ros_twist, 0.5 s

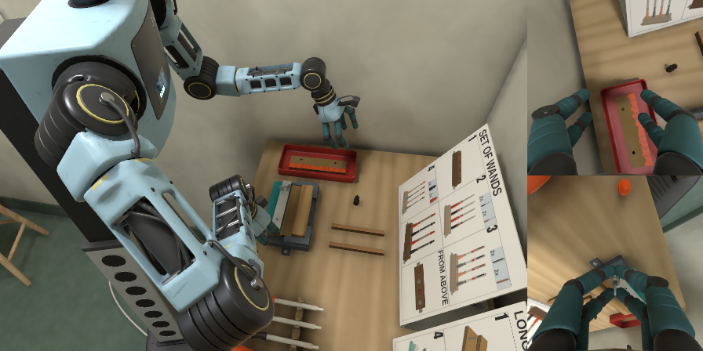R 270 -88 88, 25 21 -95, -62 78 1, 0, tips 19 -7 130, 19 7 130, -19 7 131, -19 -8 130. L 544 188 131, 43 -14 -89, -53 -84 -12, 66, tips 19 41 131, 19 -41 131, -19 -41 131, -19 41 131. Base. Camera 275 -602 837, 1 69 -73, 99 -10 -7

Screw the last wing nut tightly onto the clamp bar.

right_twist: {linear: {x: 0.045, y: 0.114, z: 0.000}, angular: {x: -0.55, y: 0.16, z: 1.62}}
right_gripper: {position: 0.000}
right_thumb: {thumb_x: 0.000, thumb_y: 0.000, thumb_z: 0.000}
right_index: {index_x: 0.000, index_y: 0.000, index_z: 0.000}
right_middle: {middle_x: 0.000, middle_y: 0.000, middle_z: 0.000}
right_ring: {ring_x: 0.000, ring_y: 0.000, ring_z: 0.000}
left_twist: {linear: {x: 0.001, y: 0.000, z: 0.000}, angular: {x: 0.00, y: 0.00, z: 0.00}}
left_gripper: {position: 0.066}
left_thumb: {thumb_x: 0.000, thumb_y: 0.000, thumb_z: 0.000}
left_index: {index_x: 0.000, index_y: 0.000, index_z: 0.000}
left_middle: {middle_x: 0.000, middle_y: 0.000, middle_z: 0.000}
left_ring: {ring_x: 0.000, ring_y: 0.000, ring_z: 0.000}
cmd_vel: {linear: {x: 0.000, y: 0.000}, angular: {z: 0.000}}
